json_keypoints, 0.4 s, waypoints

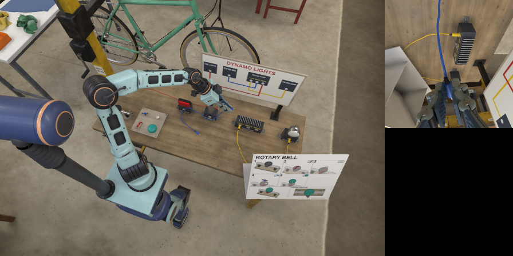R 447 -300 1157, 17 -58 -80, 95 31 -2, 10. Base. Camera -160 -368 2066, 44 19 -88, 33 -94 -4
{"arm": {"points": [427.4, -230.8, 1252.6, 433.1, -304.7, 1157.0, 461.9, -295.4, 1156.3]}, "base": [0.0, 0.0, 0.000]}

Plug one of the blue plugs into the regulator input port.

{"arm": {"points": [414.3, -315.3, 1166.6, 440.4, -364.1, 1059.6, 454.8, -350.3, 1058.7]}, "base": [-0.1, 0.2, 0.000]}
